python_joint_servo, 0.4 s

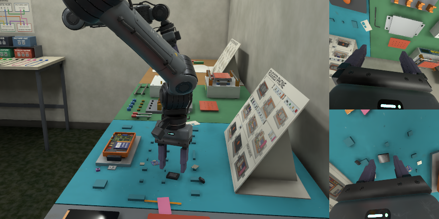R joints 23 52 -74 90 -45 -34 32, 286 -308 38, -1 0 -100, -97 25 1, 51. L joints -41 -3 3 139 -8 -79 3, 276 248 257, 34 0 -94, 0 100 0, 94. Torso joints 743. Base. Camera 313 -1079 458, -6 95 -31, 100 7 1
right.servo_j([0.400, 0.909, -1.293, 1.576, -0.780, -0.602, 0.557])
right.gripper.move(0.051)
left.servo_j([-0.707, -0.051, 0.058, 2.433, -0.134, -1.372, 0.056])
left.gripper.move(0.094)
torso.move(0.743)
base.move(0.000, 0.000, 0.000)

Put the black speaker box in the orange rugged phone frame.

right.servo_j([0.390, 0.869, -1.306, 1.500, -0.733, -0.584, 0.510])
right.gripper.move(0.043)
left.servo_j([-0.707, -0.057, 0.061, 2.433, -0.135, -1.373, 0.050])
